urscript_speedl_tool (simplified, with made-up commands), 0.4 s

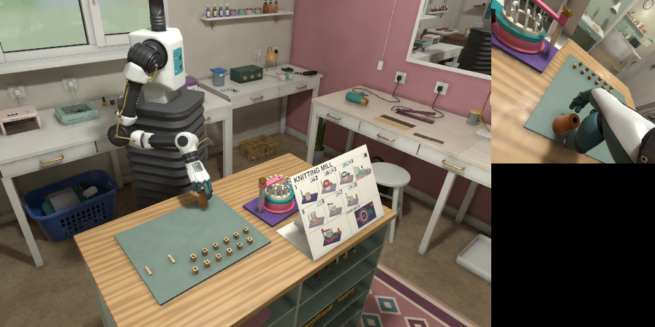R -154 810 1138, 0 100 0, 56 1 -83, 52, tips 15 14 124, 23 80 125, 6 81 125, -10 41 66, -21 39 60. Base. Camera 1672, 1 51 86, 100 -2 0

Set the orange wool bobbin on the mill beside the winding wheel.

speedl(in_tool([0.000, -0.001, 0.001, 0.00, 0.00, 0.00]), a=5)
rq_move(144)
set_thumb([0.000, 0.015, 0.000])
set_index([0.000, -0.013, 0.000])
set_middle([0.000, -0.010, 0.000])
set_ring([0.000, 0.000, 0.000])
set_little([0.000, 0.000, 0.000])
set_base([0.000, 0.000, 0.000])
